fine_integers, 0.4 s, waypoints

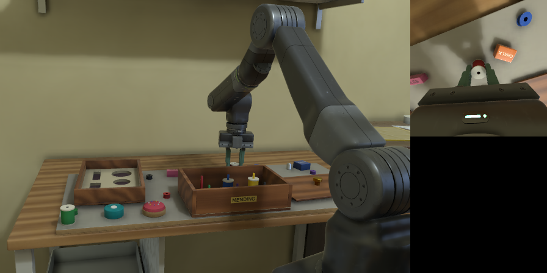R 680 -164 40, 0 0 -100, -50 -87 0, 31. Base. Camera -307 580 421, 82 -52 -22, -53 -85 4
68033,-16365,4011,30343,-8125,-52,3082,0,0,0

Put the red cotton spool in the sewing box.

65893,-12858,8126,30348,-8136,-27,2100,14,4,-4
